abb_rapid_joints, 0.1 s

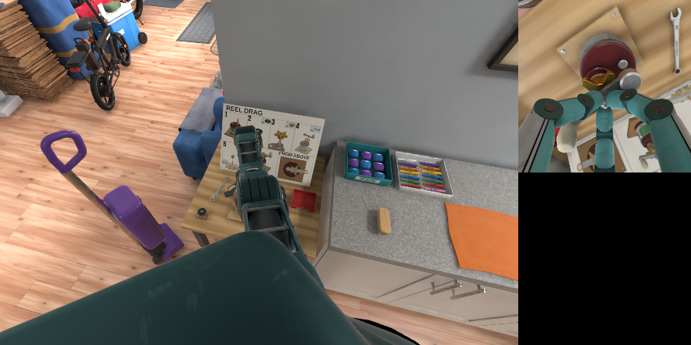R joints -75 54 27 -2 -112 -6, 214 494 158, 0 14 -99, 17 98 14, 6, tips 0 -11 153, 10 6 153, -10 6 152. Torso joints 812. Base. Head 66 54. Camera 60 67 897, 24 54 -81, 91 -41 0
MoveAbsJ [-74.7,54.0,26.5,-2.1,-112.3,-6.1], vmax, fine, tool0;
g_MoveTo 5.9;
Set_thumb [0.0,-11.2,152.9];
Set_index [9.8,5.6,152.6];
Set_middle [-9.7,5.6,152.4];
Set_torso [812.0];
Set_base [0.0,0.0,0.0];
Set_head [65.9,54.0];

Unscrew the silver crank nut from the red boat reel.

MoveAbsJ [-78.2,51.4,31.8,-19.4,-110.6,-32.3], vmax, fine, tool0;
g_MoveTo 0.0;
Set_thumb [0.0,-5.7,150.4];
Set_index [3.8,0.7,149.3];
Set_middle [-3.7,-0.4,148.4];
